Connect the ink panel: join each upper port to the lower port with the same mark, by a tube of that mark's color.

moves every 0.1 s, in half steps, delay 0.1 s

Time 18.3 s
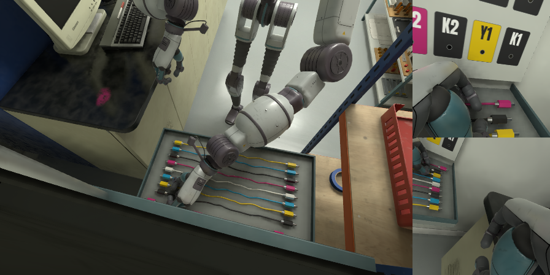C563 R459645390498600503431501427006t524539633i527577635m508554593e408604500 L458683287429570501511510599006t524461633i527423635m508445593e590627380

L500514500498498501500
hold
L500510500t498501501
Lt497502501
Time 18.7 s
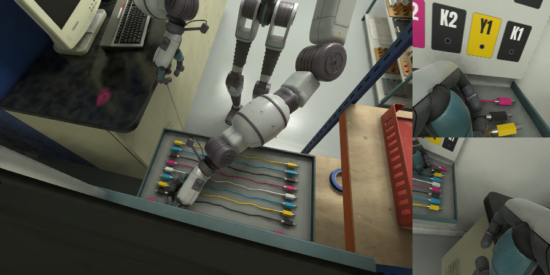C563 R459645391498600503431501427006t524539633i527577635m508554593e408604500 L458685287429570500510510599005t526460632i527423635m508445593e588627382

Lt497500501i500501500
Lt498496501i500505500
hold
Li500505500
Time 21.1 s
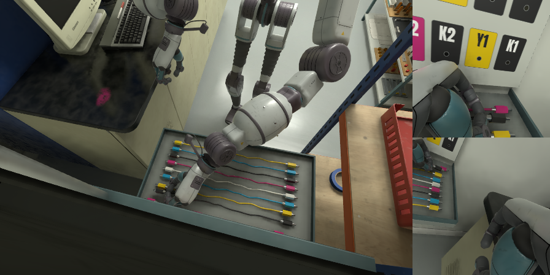C563 R459645390498600502431501427006t524539633i527577635m508554593e408604500 L458679287429570500510511599000t527452633i528435636m509445580e590627380

L504498507505494503500
L509496516508486506500
L513492523511478509500
L514488529514470513500
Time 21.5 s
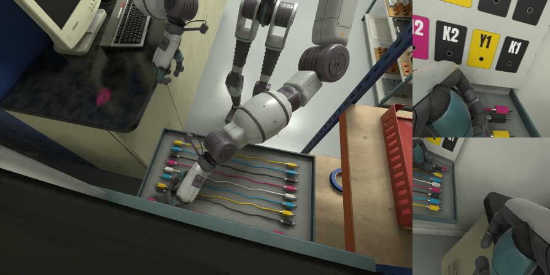C563 R459645390498600502431501427006t524539633i527577635m508554593e408604500 L459678288427569498505507600000t527452633i528435636m509444578e591630383

L514486529515468517500
L517488531515466517500
L517488531517466516500e486546570
L515486533517466516500e497532549
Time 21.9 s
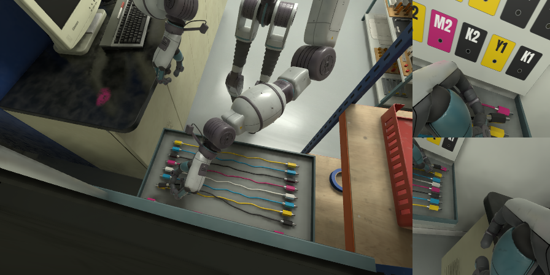C563 R459645390498600502431501427006t524539633i527577635m508554593e408604500 L462675294422561489483496598000t527452633i528435636m509444578e589641398

L515486533517466516500e506518529
L517486531517464516500e511512518
L518484526517466516500e512506507
L518488522517468516500e514500498
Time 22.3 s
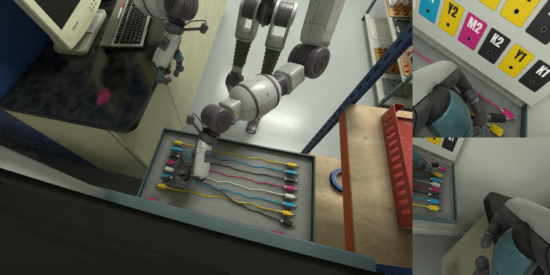C563 R459645390498600502431501427006t524539633i527577635m508554593e408604500 L465671299419554476461481590000t527452633i528435636m509444578e590646405

L518484514517468516500e511492487
L518482505517466516500e500494492
L519486501516466514500e484504509
L518484497516468514500e470508519
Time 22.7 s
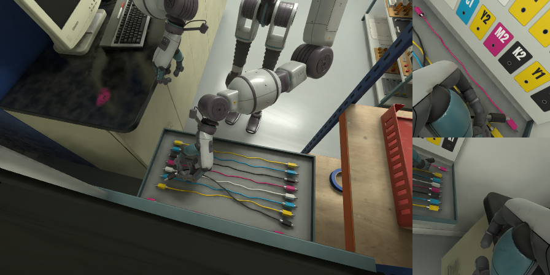C563 R459645390498600502431501427006t524539633i527577635m508554593e408604500 L470668302421548463444466576000t527452633i528435636m509444578e592646405

L515480494517468516500e462508521
L514480490517466516500e455502519
L511484487519466516500e450500514
L507480481516466514500e446494509
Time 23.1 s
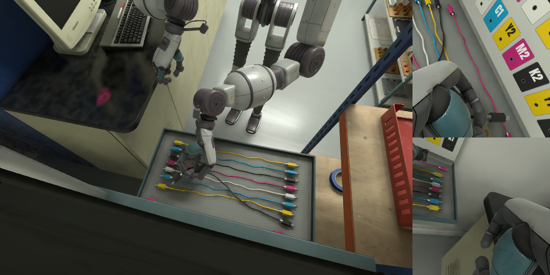C563 R459645391498600503431501427006t524539633i527577635m508554593e408605500 L474665301426544450433451556000t527452633i528435636m509444578e586648409

L507482479516466514500
L504480476516468514500
L503484472514470515500
L497490466511474511500
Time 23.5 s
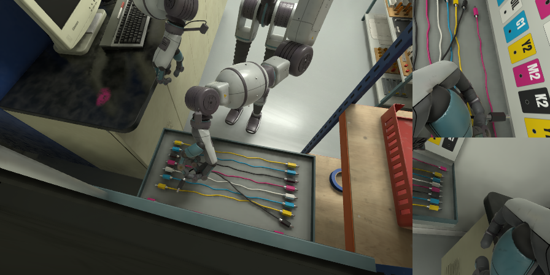C563 R459645390498600502431501427006t524539633i527577635m508554593e408605500 L476660296434543439429438533000t527452633i528435636m509444578e575646410

L491494461510480508500
L490496463507488504500
L494500472505492503500e482480478
L496500487
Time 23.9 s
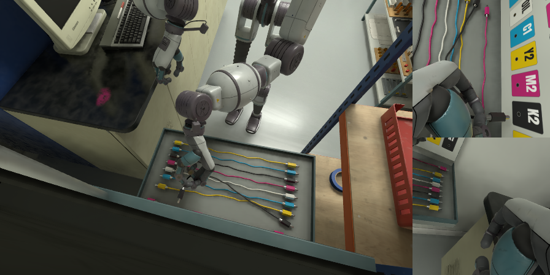C563 R459645390498600502431501427006t524539633i527577635m508554593e408605500 L475659288440544433430431518000t527452633i528435636m509444578e565641407

L498498494501498502500
hold
hold
hold
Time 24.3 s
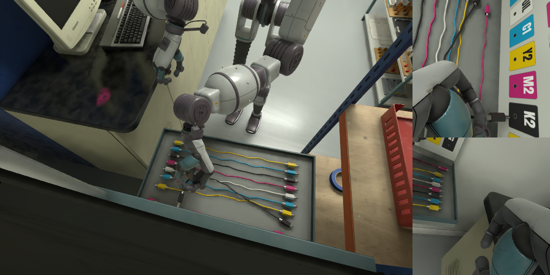C563 R459645390498600503431501427006t524539633i527577635m508554593e408605500 L475659286441543432430430516000t527452633i528435636m509444578e564640405

L500498494
L501498487
L500496484
L500498484
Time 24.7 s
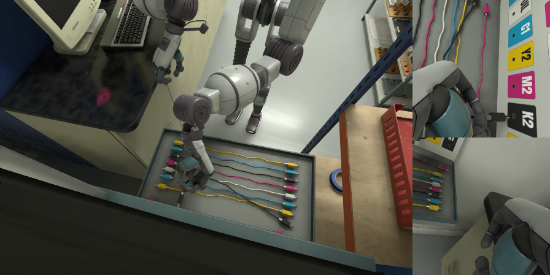C563 R459645390498600503431501427006t524539633i527577635m508554593e408605500 L475659285441543432430430516000t527452633i528435636m509444578e564639405

L499498488
L500502492
L498504494
L498504494
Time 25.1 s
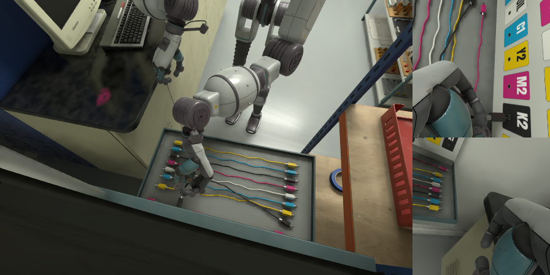C563 R459645390498600503431501427006t524539633i527577635m508554593e408605500 L474659282441543432430430516000t527452633i528435636m509444578e563638403

L496504495
L498504494
L498502494
hold
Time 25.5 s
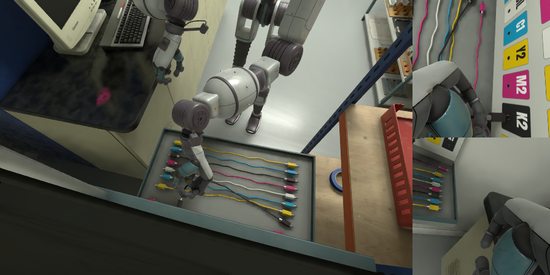C563 R459645390498600503431501427006t524539633i527577635m508554593e408605500 L474660281441543432430430516000t527452633i528435636m509444578e562637402

L499500498
hold
hold
hold
L499500496
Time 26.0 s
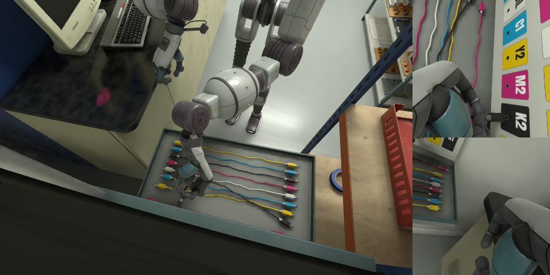C563 R459645390498600503431501427006t524539633i527577635m508554593e408605500 L474660280441543432430430516000t527452633i528435636m509444578e562637402

L497500490
L496500487
L496500487
L497502488
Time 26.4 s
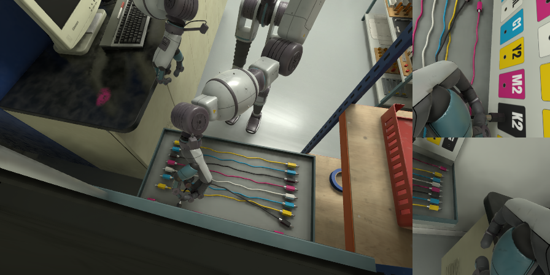C563 R459645390498600503431501427006t524539633i527577635m508554593e408605500 L473660278441543432430430516000t527452633i528435636m509444578e561636401

L496500487
L496500485
L495500483
L495500481
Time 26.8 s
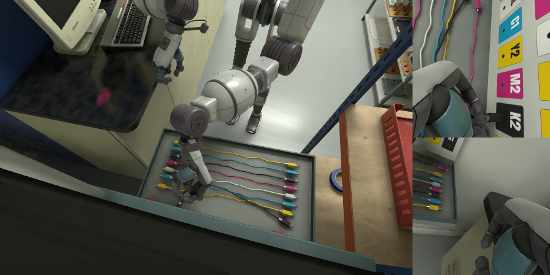C563 R459645391498600502431500427006t524539633i527577635m508554593e408605500 L473660277441543432430430516000t527452633i528435636m509444578e560634400

L494500479
L494500479
hold
hold
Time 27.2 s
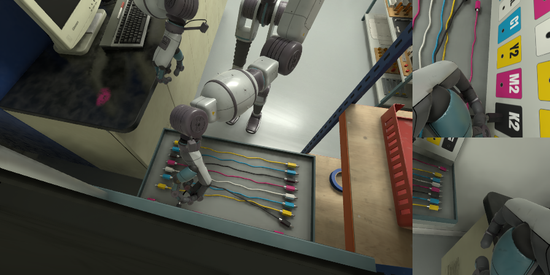C563 R459644391498600502431500427006t524539633i527577635m508554593e408605500 L473660277441543432430430516000t527452633i528435636m509444578e560634400

hold
L495502483
L497502488
L498500492
L498502499t502475484
L501502502t502477486i506523483
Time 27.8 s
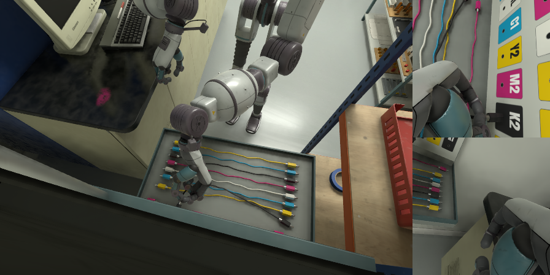C563 R459645391498600502431500427006t524539633i527577635m508554593e408605500 L473660277441543432430430516000t527452633i528435636m509444578e560634400

L501502504i505523483m500500501
L502502506
L502502506i506524482
L502502506t502476484i506524481
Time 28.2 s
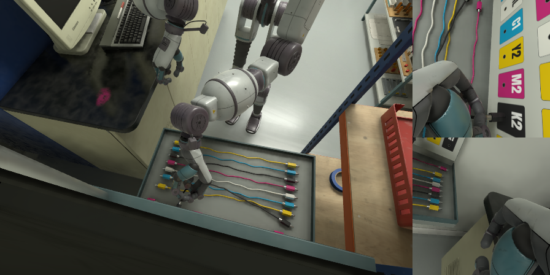C563 R459645390498600503431501427006t524539633i527577635m508554593e408605500 L473660278441543432430430516000t527452633i528435637m509444579e561635401

Lt502475484
Li506525480
Lt502474483
L501502504i506526479
Lt502477485i506522482m500500501
L501502502t500492493i502507491m500501506e510498491
L500502500t498509498i499488497m500500507e511496489
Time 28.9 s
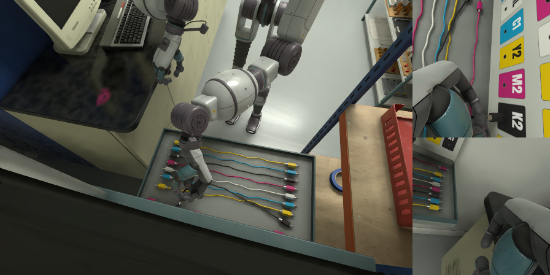C563 R459645390498600503431501427006t524539633i527577635m508554593e408605500 L473660279441543432430430516000t526452634i528435637m509445580e561636401

Lt498516501i498481499m500501511e506498492
Lt497518503i497480502
Lt499510501i499490501m500500506
Lt500502499
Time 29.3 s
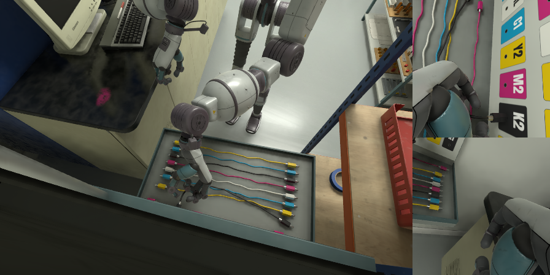C563 R459645390498600503431501427006t524539633i527577635m508554593e408605500 L473660279441544432430430516017t524468634i525416635m509446592e562635400

L499500498i500501500
hold
hold
L503498503
